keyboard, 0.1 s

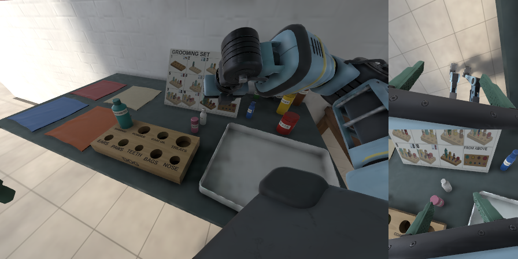R 79 221 404, -4 77 64, 100 0 6, 77. L -363 222 55, 0 100 0, 81 0 58, 110. Base. Head -35 41. Camera 402, 0 66 75, 100 0 0

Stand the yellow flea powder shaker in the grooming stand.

R> d19 f1 w3 e1
